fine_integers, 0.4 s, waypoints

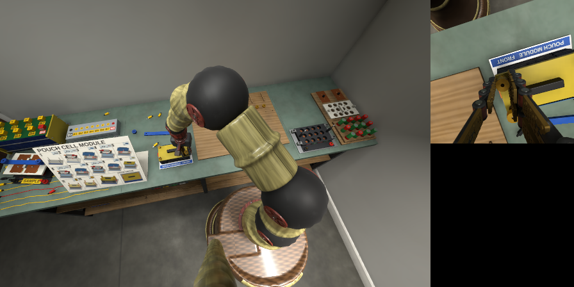R 424 313 97, 0 0 -100, 14 99 0, 21. Camera 39 190 942, 45 -5 -89, -9 -100 0
42364,31333,9671,-2165,-31295,-1,2127

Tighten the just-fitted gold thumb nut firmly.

42420,31328,9700,-12185,-28959,-2,0
